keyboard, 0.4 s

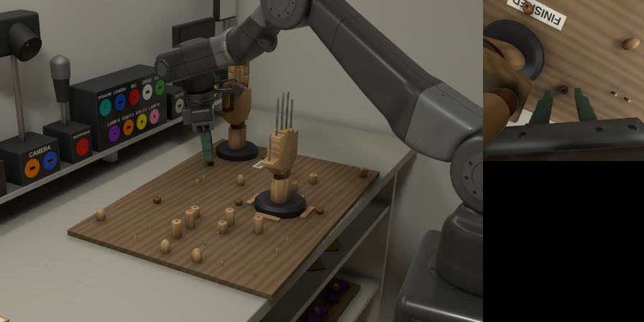R -61 541 1383, 14 99 1, 3 0 -100, 34. Base. Camera 585, 1 38 93, 100 -3 0

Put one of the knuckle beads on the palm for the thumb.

> f14
